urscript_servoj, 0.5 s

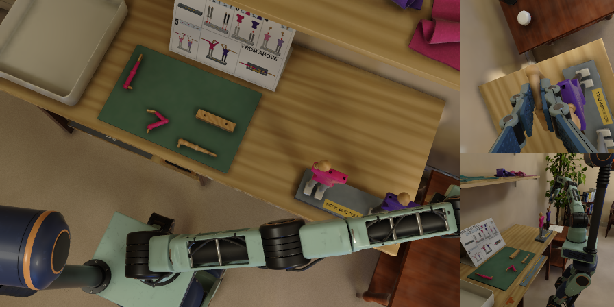R joints 66 52 14 38 -2 70 -140, 431 -634 366, 31 -22 -92, -93 11 -34, 11. Torso joints 379. Base. Camera 59 -198 1481, 25 10 -96, 39 -92 0
servoj([1.1555, 0.9083, 0.2497, 0.6709, -0.0389, 1.2183, -2.4495])
rq_move(234)
set_torso([0.379])
set_base([0.000, 0.000, 0.0000])

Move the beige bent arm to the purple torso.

servoj([1.1532, 0.8774, 0.2410, 0.7445, -0.0482, 1.1796, -2.4367])
rq_move(255)
